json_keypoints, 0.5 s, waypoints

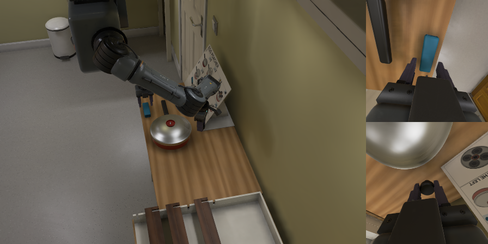R 421 -93 97, 0 0 -100, 49 87 0, 36. L 174 196 48, 0 0 -100, -100 1 0, 53. Base. Camera 65 -1381 1428, 14 70 -70, 98 -21 -1
{"right": {"points": [420.9, -92.4, 217.2, 407.6, -116.8, 97.2, 435.1, -68.3, 97.2]}, "left": {"points": [174.1, 195.9, 168.5, 137.2, 196.0, 48.5, 210.6, 195.5, 48.4]}, "base": [0.0, 0.0, 0.000]}

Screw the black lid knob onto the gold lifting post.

{"right": {"points": [329.8, -61.7, 256.9, 336.0, -70.6, 137.0, 324.8, -54.1, 136.8]}, "left": {"points": [174.3, 196.0, 168.6, 137.5, 196.1, 48.6, 210.9, 195.6, 48.6]}, "base": [-0.1, -0.2, 0.000]}
